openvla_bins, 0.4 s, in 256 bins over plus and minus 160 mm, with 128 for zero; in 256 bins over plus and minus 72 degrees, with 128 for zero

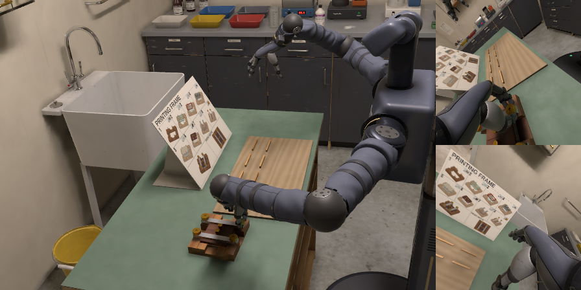R 182 -269 1798, 9 86 50, -92 -12 36, 96, tips 15 -12 123, 21 106 124, 4 106 125, -13 107 122, -28 104 102. L 68 230 1424, 8 87 49, -23 50 -84, 17, tips 16 -31 124, 24 -63 125, 6 -63 125, -10 -42 56, -22 -42 51. Base. Camera 966, -8 -86 -50

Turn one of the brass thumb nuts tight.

128 128 128 128 128 128 255 128 128 128 128 128 128 128 128 128 128 128 128 128 128 128 128 128 128 135 199 169 6 128 128 128 128 128 128 128 128 128 128 128 128 128 128 128 128 128 128
